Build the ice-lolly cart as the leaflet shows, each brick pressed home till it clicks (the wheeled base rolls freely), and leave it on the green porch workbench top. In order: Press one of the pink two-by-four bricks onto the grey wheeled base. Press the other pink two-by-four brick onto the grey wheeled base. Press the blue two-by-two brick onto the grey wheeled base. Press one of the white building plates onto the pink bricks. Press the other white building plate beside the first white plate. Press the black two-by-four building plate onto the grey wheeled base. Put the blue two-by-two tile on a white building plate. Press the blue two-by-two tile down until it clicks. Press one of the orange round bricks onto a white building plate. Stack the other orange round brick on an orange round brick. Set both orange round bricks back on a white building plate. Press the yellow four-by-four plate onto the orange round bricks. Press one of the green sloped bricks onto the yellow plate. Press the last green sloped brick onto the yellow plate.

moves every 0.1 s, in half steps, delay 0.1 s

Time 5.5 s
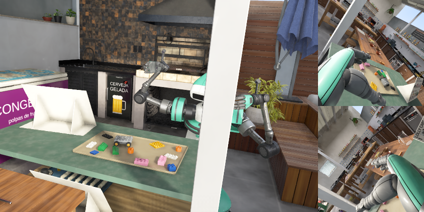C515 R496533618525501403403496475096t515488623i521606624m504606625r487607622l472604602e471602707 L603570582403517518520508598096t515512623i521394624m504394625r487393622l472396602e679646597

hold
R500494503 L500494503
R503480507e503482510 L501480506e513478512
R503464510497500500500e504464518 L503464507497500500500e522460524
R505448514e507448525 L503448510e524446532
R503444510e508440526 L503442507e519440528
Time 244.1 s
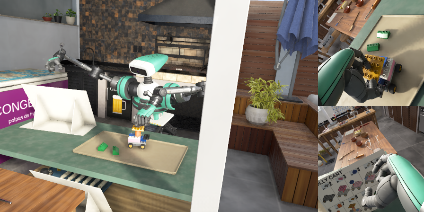C515 R329556659557557441428500430022t516521606i517573607m506544574r490540566l478539559e370569758 L485615567499600500571501570015t517475607i518433607m506455564r490457557l478458551e575565628

L502520501
L502520501
L502522501
L503524500
L503526500
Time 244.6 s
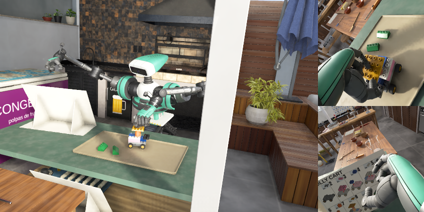C515 R329556659557557441428500430022t516521606i517573607m506544574r490540566l478539559e370569758 L484616567498600499571502570015t517475607i518433607m506455563r490457557l478458551e575566628

L503526500
L503528500
hold
L503528500502500497500
hold
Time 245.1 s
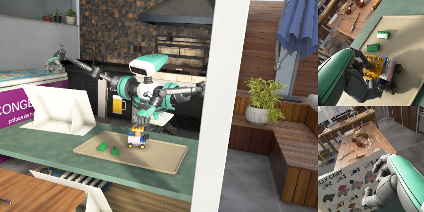C515 R329556659557557441428500430022t516521606i517573607m506544574r490540566l478539559e370569758 L484616567498600498571503570015t517474606i518433606m506455563r490457557l478458551e575566628

L506528499
L506528499505500496500
hold
hold
L502506497501500498500
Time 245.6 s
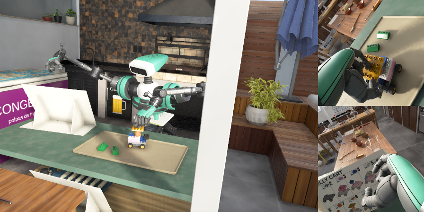C515 R329556659557557441428500430022t516521606i517573607m506544574r490540566l478539559e370569758 L484616567497600498571503570015t517474606i518432606m506455563r490457557l478458551e575566628

L503506500504500495500
L503498500
L502492501
L502490501
hold
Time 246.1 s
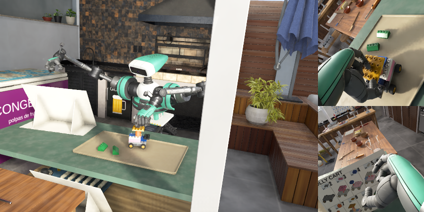C515 R329556658557557441428500430022t516521606i517573607m506544574r490540566l478539559e370569758 L485615567499600500571500570015t517475607i518433608m506455563r490457557l478458551e575565628

hold
hold
hold
L500500500
L498506499503500500500
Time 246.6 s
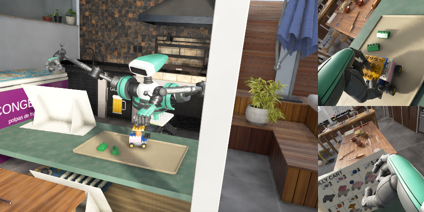C515 R329556658557557441428500430022t516521606i517573607m506544574r490540566l478539559e370569758 L485615567500600500571500570015t517475607i518433608m506455563r490457557l478458551e575565628

L498512499504500498500
L498514499502500497500
L501518498
L501522498
L503526500
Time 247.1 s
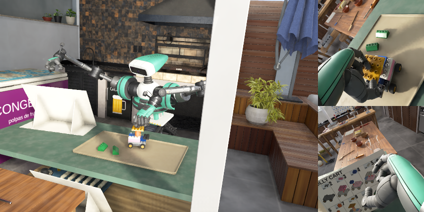C515 R329555659557557441428500430022t516521606i517573607m506544574r490540566l478539559e370569758 L484616567500600500571500570015t517475607i518434607m506455563r490457557l478458551e574565628

L504530498
L504532498
hold
L506534499504500498500
hold
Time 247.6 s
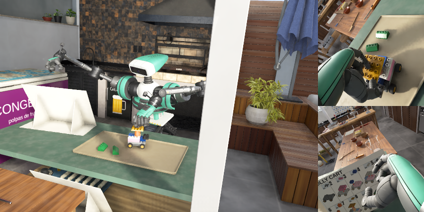C515 R329556659557557441428500430022t516521606i517573607m506544574r490540566l478539559e370569758 L484616567499600499572501570015t517475606i518433606m506455563r490457557l478458551e574565628

L507534497
hold
hold
L502502497
L504500498t500496499i500506500r500500499
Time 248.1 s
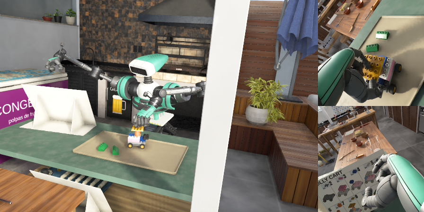C515 R329556659557557441428500430022t516521606i517573607m506544574r490540566l478539559e370569758 L484616567499600500572501570015t517475606i518433607m506455563r490457557l478458551e574565628

Lt500499499i500502499
Lt500500499i500499499r500500501
Lt500501499i500498499r500500501
L503502500t500503500i500497500
Li500497500
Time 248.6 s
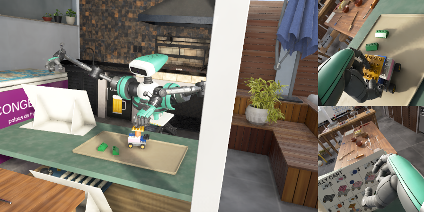C515 R329555659557557441428500430022t516521606i517573607m506544574r490540566l478539559e370569758 L485616567500600501572499570017t517476606i518432606m506455563r490457557l478458551e574565628

Li500497500
Lt500501500
L500498500i500497501
L500484500
L500468500i499498501
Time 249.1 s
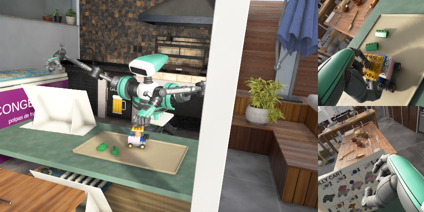C515 R329556658557557441428500430022t516521606i517573607m506544574r490540566l478539559e370569758 L485615567500600501571499570021t517478606i518428606m506455563r490457557l478458551e574565628

L500460500m500501503r500501502l500501501
L499464502m500500506l501502505
L499478502i500500501m500502507r500503504l500501503
Lt500501500i500500501m500500506r500502504l501502504
Lm500500505r500502504l501502503
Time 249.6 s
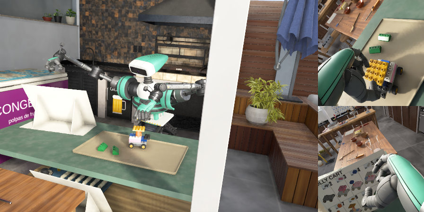C515 R329556658557557441428500430022t516521606i517573607m506544574r490540566l478539559e370569758 L485608567500600501571499570021t517478606i517428607m506457570r490460561l478460555e573563629

Lr500500502
Lm500500502r500500502l500500502
Lm500500501r500500502 B502501500
Ll500500501 B508502500
L501500498r500500502l500500502 B518505500
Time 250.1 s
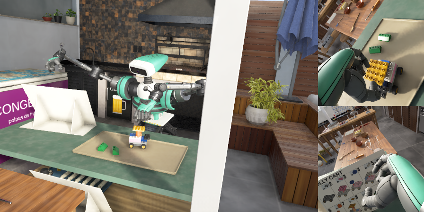C515 R329555658557557441428500430022t516521606i517573607m506544574r490540566l478539559e370569757 L484608566500600501571499570022t517479606i517428608m506456574r490460565l478461558e573563628

B526507500
Lr500499501 B532509500
B533509500
B533509500
B528507500
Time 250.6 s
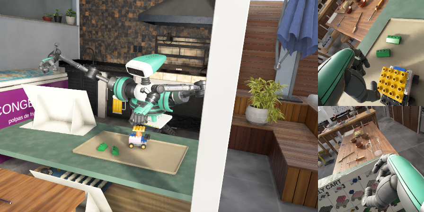C515 R325556642557557441428500430022t516521606i517573607m506544574r490540566l478539559e366569742 L480609550500600502571499570022t517479606i517428608m506456574r490460566l478461560e569563613

B521506500
B512503500
hold
hold
hold
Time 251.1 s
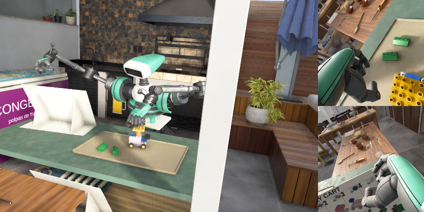C515 R323556637557557441428500430022t516521606i517573607m506544574r490540566l478539559e364569736 L478608545500600501571499570022t517479606i517428608m506456574r490460566l478461560e567563607

hold
hold
hold
Lt500502505i498496507
Lt501511514i497485515
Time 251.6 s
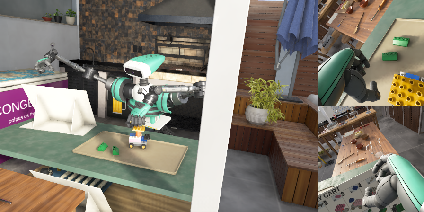C515 R323556636557557441428500430022t516521606i517573607m506544574r490540566l478539559e364569736 L478608545500600501571499570023t517479607i517427609m506456574r490460566l478461560e567563607

Lt500523517i498473516
Lt499529511i500475509
Lt500522504
Lt498511500i501493499
Lt498505499
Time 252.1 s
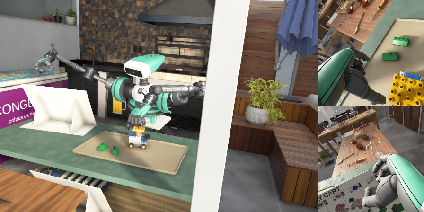C515 R323556637557557441428500430022t516521606i517573607m506544574r490540566l478539559e364569736 L478608545500600501571499570069t517511624i515396624m506456574r490460566l478461560e567563607

hold
L496498499500496500500t499497501i500503501
L481498496500476500500t500490501i500508501
L464498491500456500500t500488501i500511501
L451498489498444499500t500494500i500503500
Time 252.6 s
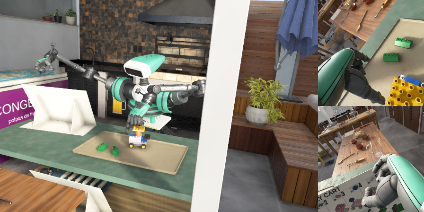C515 R323556637557557441428500430022t516521606i517573607m506544574r490540566l478539559e364569736 L475608544500600502560499580058t515503625i515404627m506456574r490460566l478461560e563558607

L448500487498442499500t500496500i500499499
L448500487498440499500t500498500i500501499e416458486
L451502487500438500500t500495501i500503501l501500499e419484476
L451506487500438500500t500491501i500508501m500500498r500500497l501499498e419506466
L451514487498442499500t500501500i500499500m500500501r500501500l501500500e417516465
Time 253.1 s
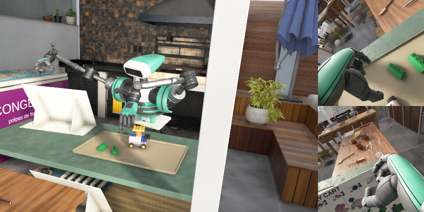C515 R323556637557557441428500430022t516521606i517573607m506544574r490540566l478539559e364569736 L462608541500600501512499599050t515497625i515407626m506456574r490460565l479461559e543550602

L454534489498446499500t500498500i500503500m499500500r500501500l500499500e420528464
L461552492500456500500t500495500i500505500m500500498r500500499l500500498e431540465
L477564494500472500500t500501500i500498500m500500501r500499501l500500501e465552467
L492564497t500498500i500501500m501500500r500499500l500501500e489554470
L501556498t500506499i500496499m500500502r500500502l500500502e506548477
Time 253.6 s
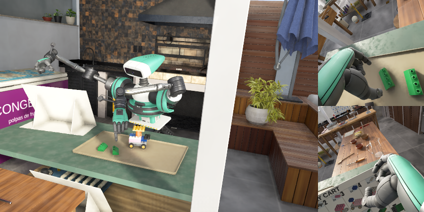C515 R323556636557557441428500430022t516521606i517573607m506544574r490540566l478539559e364569736 L454621539501600500481500598047t515495625i515409626m506457574r490460565l479461559e529560594

L502546501499500502500
L502526501
L499510502
hold
hold
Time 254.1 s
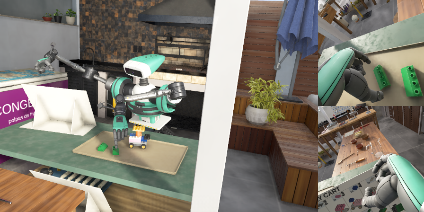C515 R323556637557557441428500430022t516521606i517573607m506544574r490540566l478539559e364569736 L454627539500600500481500598052t515499624i515408625m506456574r490460566l479461560e530564592

L501500498
L500512497
L498526496
L500532497
L500532500
L500526500
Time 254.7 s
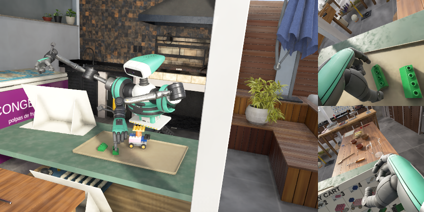C515 R323556637557557441428500430022t516521606i517573607m506544574r490540566l478539559e364569736 L454632538500600500481500598052t515499624i515408625m506456574r490460566l479461560e529566591

L500520500
L500510500
hold
hold
Lt500496500i500502500
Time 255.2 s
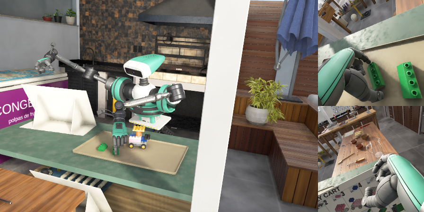C515 R323556637557557441428500430022t516521606i517573607m506544574r490540566l478539559e364569736 L454636538500600500481500598051t515498624i515408625m506456574r490460566l479461560e528567591

Lt500494500i500505500
Lt500494500
Lt500494500i500505500
Lt500495500i500505500
Lt500495500i500505500
Lt500500501i500500499
Lt501483499i501517499m500500499r500500498l500500499
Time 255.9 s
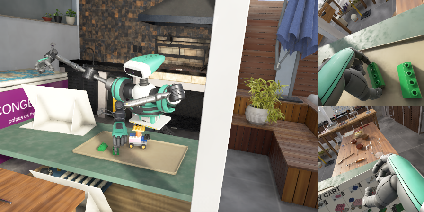C515 R323556637557557441428500430022t516521606i517573607m506544574r490540566l478539559e364569736 L454636538500600500481500598040t515491624i515415625m506456574r490460566l479461560e528567591

Lt502464493i503534494m500500497r500500497l500500497
Lt504451485i505547486l501500497
Lm500500497r500500497
Lt505452484i505548484m500500497r500500497l501499498
Li501549483m500500497l501500498
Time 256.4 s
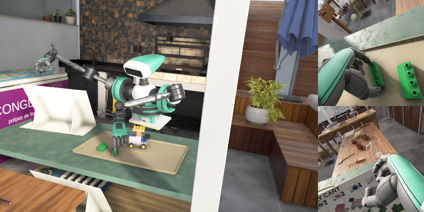C515 R323556637557557441428500430022t516521606i517573607m506544574r490540566l478539559e364569736 L454636538500600500481500598036t513487624i520416626m506456571r490460563l479461557e528567591

Lt508454484i502550483m500500497r500500497l500500498
Lm500500497r500500497l500500498
hold
L500490500t505457485m500500497r500499497l500499498
L500474500
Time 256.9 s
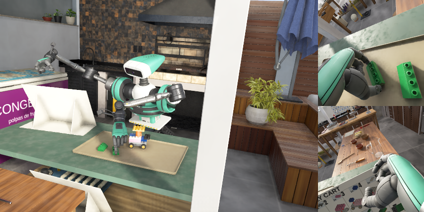C515 R323556637557557441428500430022t516521606i517573607m506544574r490540566l478539559e364569736 L454636538500600500481500598035t517485624i513413625m506456566r490460559l479460554e529567591

L500452500t502457485m500500497l500499498
L502434501
L502418501m500499498r499499499
L500402500e502474511
L512398511500502500500
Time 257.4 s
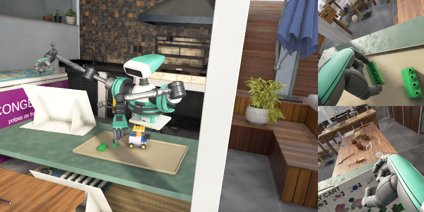C515 R323556637557557441428500430022t516521606i517573607m506544574r490540566l478539559e364569736 L454621538500600500481500598035t517485624i513413625m506456563r490459557l478459552e530561593

L537406531501506498500t501457485r500498499l500499499
L561430549500510500500
L577464561500514500500
L582490564500516500500
L577502561501514498500
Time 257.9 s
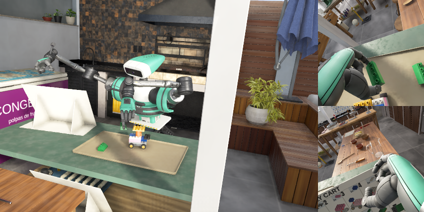C515 R323556637557557441428500430022t516521606i517573607m506544574r490540566l478539559e364569736 L466604548499600499488501599035t516485624i513413624m506455563r490457556l478458551e549558599

L566502555501512498500t501457485i508553483e581532521
L558502549501510498500
L553504543501510498500
L546508536501508498500
L533514526501506498500
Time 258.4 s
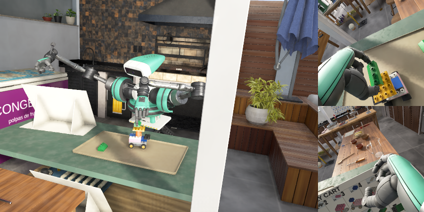C515 R323556637557557441428500430022t516521606i517573607m506544574r490540566l478539559e364569736 L482604561500600499498501600035t511484624i518413625m506455563r490457556l478458551e566566604

L520518517503504500500t508458486
L509518509
hold
Lt509458486
hold
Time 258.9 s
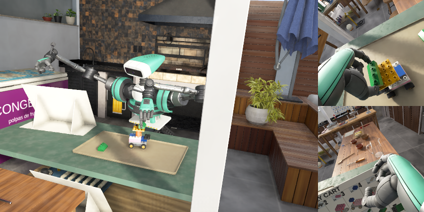C515 R323556637557557441428500430022t516521606i517573607m506544574r490540566l478539559e364569736 L485607564500600500500500600035t511484624i518413625m506455563r490457556l478458551e569569606

hold
L500500500500498500500
L499502502500494500500t507457485
L498502503500492500500
L498502503499490502500
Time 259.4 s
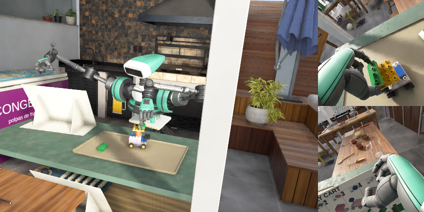C515 R323556637557557441428500430022t516521606i517573607m506544574r490540566l478539559e364569736 L485608564500600500498500600035t515484624i518413625m506455563r490457556l478458551e568568605

L498502503499490502500
L498504503500490500500
L498504503500492500500
L499506502
L502508501
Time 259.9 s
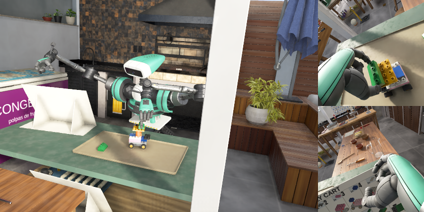C515 R323556637557557441428500430022t516521606i517573607m506544574r490540566l478539559e364569736 L484608565499600500490500600035t515484624i518413625m506455563r490457556l478458551e567567605

L502510501
L500508500t507457484i504553483
L500508500
hold
hold
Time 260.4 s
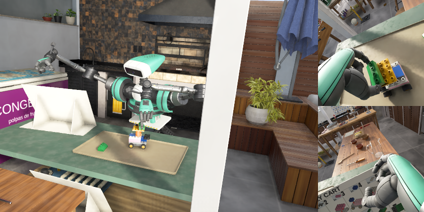C515 R323556637557557441428500430022t516521606i517573607m506544574r490540566l478539559e364569736 L484609565499600499490500600035t519484624i513413624m506455563r490457556l478458551e567567605

Lt501458485
hold
L501504498t499458486
L501498498
L500494500t498458486
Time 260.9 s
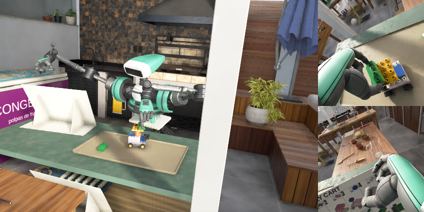C515 R323556637557557441428500430022t516521606i517573607m506544574r490540566l478539559e364569736 L484609565499600500490500600035t521484624i512413624m506455563r490457556l478458551e567567605

L500494500500504500500
L500496500500508500500
L500498500500512500500t500458485
L500498500500514500500
L500498500500514500500
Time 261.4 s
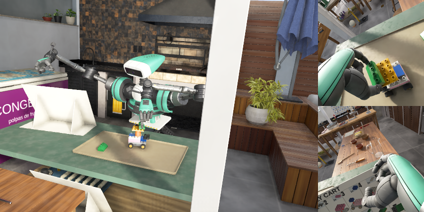C515 R323556637557557441428500430022t516521606i517573607m506544574r490540566l478539559e364569736 L484609565499600500496500600035t517484624i512413624m506455563r490457556l478458551e568568605

L500498500500512500500
L500500500499512502500t500458485
L500500500499512502500
L500500500500514500500
L500498500500512500500
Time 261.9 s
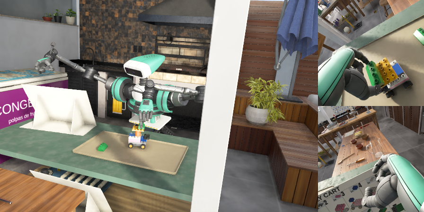C515 R323556637557557441428500430022t516521606i517573607m506544574r490540566l478539559e364569736 L484609565499600500507500600035t513484624i512412624m506455563r490457556l478458551e571570606

L500502500500508500500
L499506502500504500500
L499508502
L500508500
L500510500i509555483
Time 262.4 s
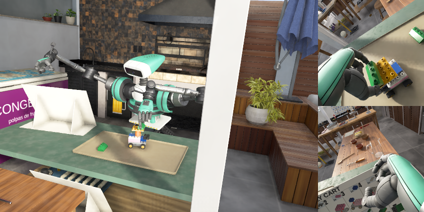C515 R323556637557557441428500430022t516521606i517573607m506544574r490540566l478539559e364569736 L484609565499600500513500599035t513484624i512412624m506455563r490457556l478458551e571571606

L500512500
hold
hold
hold
L503508500
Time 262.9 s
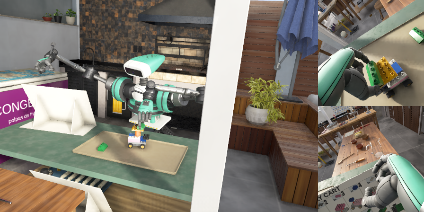C515 R323556637557557441428500430022t516521606i517573607m506544574r490540566l478539559e364569736 L484609565499600500512500599035t513483624i514412624m506455563r490457556l478458551e571571606

L503502500
L500498500
L500496500500498500500
L499496502500494500500
L499498502500490500500
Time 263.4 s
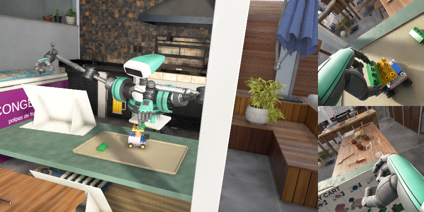C515 R323556636557557441428500430022t516521606i517573607m506544574r490540566l478539559e364569736 L484609564499600500511500599035t511483624i515412624m506455563r490457556l478458551e571571606

L496498502500488500500t507459486e489496492
L497500500500488500500
L499500502500488500500
L499500502500490500500
L499504502
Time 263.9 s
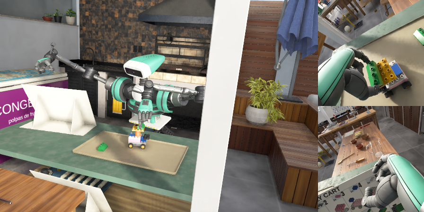C515 R323556636557557441428500430022t516521606i517573607m506544574r490540566l478539559e364569736 L483609565499600500501500600035t512483624i515412624m506455563r490457556l478458551e569569605

L500508500
L500510500
L501514498t507458485i506555483
L501518498
L503518500
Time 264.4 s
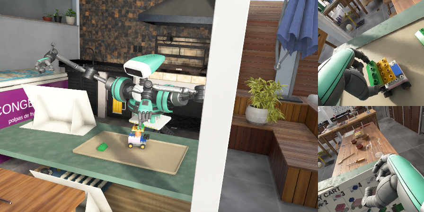C515 R323556637557557441428500430022t516521606i517573607m506544574r490540566l478539559e364569736 L483610565499600499500501600035t512484624i515412624m506455563r490457556l478458551e568569605

L500500497500500500500
L501500498501500498500
L500502497
hold
hold
